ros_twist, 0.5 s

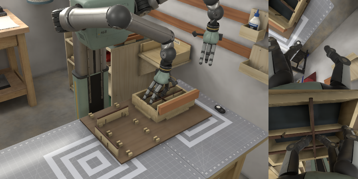R 471 65 62, 2 -12 -99, 0 -99 12, 3, tips 0 -11 144, 23 83 142, 0 10 147, -23 87 141. L 515 341 230, 0 1 -100, -55 84 0, 63, tips 0 42 145, 23 -100 131, 0 -39 147, -23 -103 129. Base. Camera 1341 -826 890, -65 54 -54, 62 79 4

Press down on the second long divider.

right_twist: {linear: {x: 0.000, y: 0.000, z: -0.002}, angular: {x: 0.00, y: 0.00, z: 0.00}}
right_gripper: {position: 0.017}
right_thumb: {thumb_x: 0.000, thumb_y: -0.016, thumb_z: 0.001}
right_index: {index_x: 0.000, index_y: 0.025, index_z: -0.012}
right_middle: {middle_x: 0.000, middle_y: 0.014, middle_z: -0.001}
right_ring: {ring_x: 0.000, ring_y: 0.012, ring_z: -0.008}
left_twist: {linear: {x: 0.000, y: 0.000, z: 0.000}, angular: {x: 0.00, y: 0.00, z: 0.00}}
left_gripper: {position: 0.064}
left_thumb: {thumb_x: 0.000, thumb_y: 0.000, thumb_z: 0.000}
left_index: {index_x: 0.000, index_y: 0.000, index_z: 0.000}
left_middle: {middle_x: 0.000, middle_y: 0.000, middle_z: 0.000}
left_ring: {ring_x: 0.000, ring_y: 0.000, ring_z: 0.000}
cmd_vel: {linear: {x: 0.000, y: 0.000}, angular: {z: 0.000}}
